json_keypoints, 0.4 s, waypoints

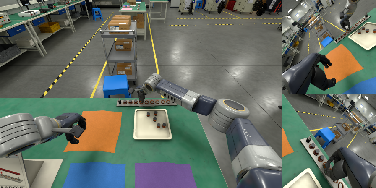R 656 0 58, -1 0 -100, 92 38 -1, 6, tips 15 32 124, 15 62 125, 7 45 63, -10 43 56, -22 42 51. L 357 241 173, 0 0 -100, -100 0 0, 42, tips 15 -18 125, 23 -75 125, 6 -75 125, -10 -40 66, -21 -39 60. Base. Head 0 43. Camera 116 1 610, 73 0 -68, 0 -100 0
{"right": {"points": [657.2, 0.4, 178.2, 643.4, -4.8, 58.4, 667.8, 5.3, 58.1], "thumb": [15.1, 32.0, 124.5], "index": [15.3, 61.6, 125.3], "middle": [6.7, 45.1, 62.8], "ring": [-9.9, 43.0, 56.3], "little": [-21.7, 41.8, 50.5]}, "left": {"points": [357.2, 241.5, 292.6, 326.6, 241.3, 172.5, 388.3, 241.5, 172.6], "thumb": [15.4, -18.3, 124.6], "index": [23.5, -75.0, 125.4], "middle": [6.3, -75.1, 125.3], "ring": [-9.8, -40.0, 65.9], "little": [-21.4, -38.8, 59.8]}, "base": [0.0, 0.0, 0.000], "head": [0.000, 0.749]}

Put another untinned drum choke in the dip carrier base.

{"right": {"points": [675.7, -3.1, 165.7, 666.1, -7.2, 45.7, 683.8, 2.1, 45.6], "thumb": [16.2, 40.3, 122.1], "index": [16.8, 52.7, 123.0], "middle": [6.7, 45.1, 62.7], "ring": [-10.0, 43.3, 56.2], "little": [-21.1, 41.5, 50.7]}, "left": {"points": [357.1, 241.5, 292.5, 326.7, 241.5, 172.4, 388.3, 241.8, 172.6], "thumb": [15.3, -18.4, 124.6], "index": [23.5, -74.9, 125.4], "middle": [6.3, -74.7, 125.3], "ring": [-9.9, -39.9, 65.8], "little": [-21.2, -38.8, 59.8]}, "head": [0.002, 0.750]}
